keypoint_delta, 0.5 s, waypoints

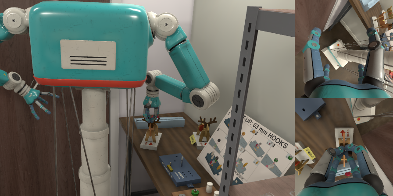R 45 589 1329, 0 100 -1, -55 1 84, 3, tips 0 -7 125, 12 0 124, 0 10 124, -9 0 124. L -482 574 1398, 66 70 26, 64 -71 28, 126, tips 0 73 123, 73 0 123, 0 -73 123, -73 0 123. Base. Camera 1519, 2 34 94, 100 -4 0

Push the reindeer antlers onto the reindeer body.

R501509500497500504502500497t500534470i460500459m500459456r543500455 L500500500500500501500500500 B500500500
